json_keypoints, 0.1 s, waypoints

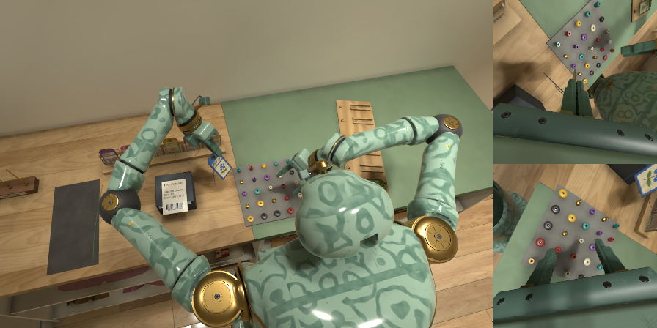R 402 -37 122, 11 50 -86, 75 52 40, 65. L 527 160 185, -31 -44 -84, -71 -48 52, 1. Base. Camera 28 221 964, 48 -15 -86, -26 -97 2
{"right": {"points": [388.7, -97.0, 225.3, 370.5, -58.9, 105.3, 434.0, -14.7, 139.6]}, "left": {"points": [564.1, 212.7, 286.0, 519.1, 154.6, 190.6, 533.9, 164.7, 179.7]}, "base": [0.0, 0.0, 0.000]}

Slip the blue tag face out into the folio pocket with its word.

{"right": {"points": [389.9, -128.2, 223.4, 376.5, -115.7, 97.4, 419.0, -49.2, 127.9]}, "left": {"points": [582.3, 188.8, 303.7, 542.2, 149.6, 197.1, 559.3, 157.0, 189.8]}, "base": [-0.1, -0.7, 0.000]}
